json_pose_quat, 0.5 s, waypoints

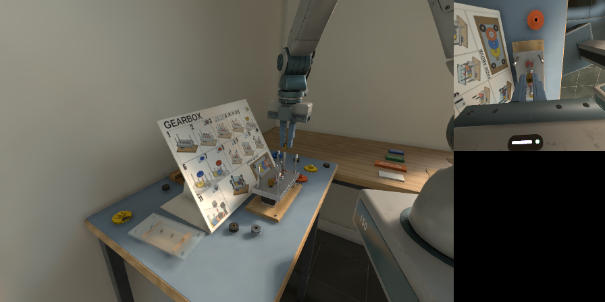R 323 -300 1017, 0 0 -100, -94 34 0, 11. Base. Camera 345 320 1231, 24 -90 -37, -97 -25 -1
{"arm": {"position": [0.323, -0.300, 1.017], "rotation": [0.000, -0.573, 0.820, 0.002], "gripper": 0.011}, "base": [0.000, 0.000, 0.000]}

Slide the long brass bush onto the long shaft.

{"arm": {"position": [0.324, -0.298, 1.008], "gripper": 0.000}}
